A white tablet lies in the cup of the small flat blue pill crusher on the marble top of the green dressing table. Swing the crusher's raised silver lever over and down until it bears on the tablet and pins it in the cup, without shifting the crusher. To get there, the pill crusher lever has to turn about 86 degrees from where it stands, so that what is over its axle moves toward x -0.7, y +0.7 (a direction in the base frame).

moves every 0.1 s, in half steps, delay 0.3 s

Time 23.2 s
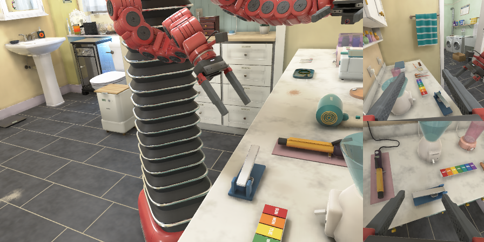C524 R531569418546573449426500433080e499538499 L588520426432512427427501568080e604520514

hold
hold
hold
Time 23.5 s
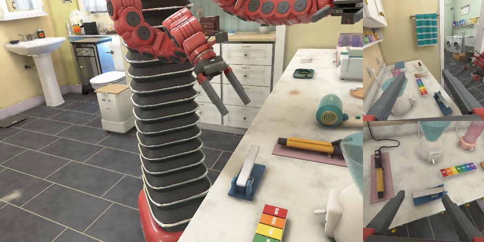C524 R531569418546573449426500433080e499538499 L588520426432512427427501568080e604520514

hold
hold
hold
hold
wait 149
done
